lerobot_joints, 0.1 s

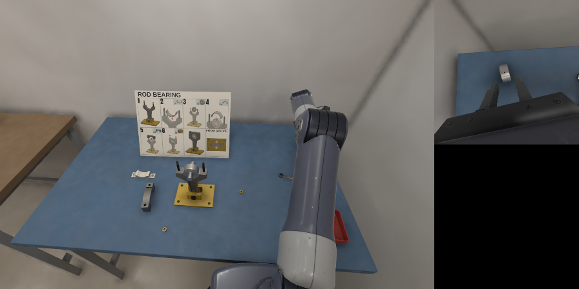R joints 13 66 37 -26 68 73, 702 -242 82, 7 -44 -90, -98 -21 3, 37. Torso joints 515. Base. Head 2 45. Camera 24 156 693, 70 3 -71, 4 -100 0
{"j1.pos": 13.1, "j2.pos": 66.4, "j3.pos": 37.3, "j4.pos": -26.2, "j5.pos": 67.8, "j6.pos": 72.6, "grip.pos": 33, "t1.pos": 514.7, "forward.pos": 0.0, "left.pos": 0.0, "turn_left.pos": 0.0, "pan.pos": 2.4, "tilt.pos": 45.3}

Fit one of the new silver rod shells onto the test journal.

{"j1.pos": 13.5, "j2.pos": 69.4, "j3.pos": 34.3, "j4.pos": -26.4, "j5.pos": 67.6, "j6.pos": 73.8, "grip.pos": 33, "t1.pos": 514.8, "forward.pos": 0.0, "left.pos": -0.1, "turn_left.pos": 0.0, "pan.pos": 2.4, "tilt.pos": 45.3}
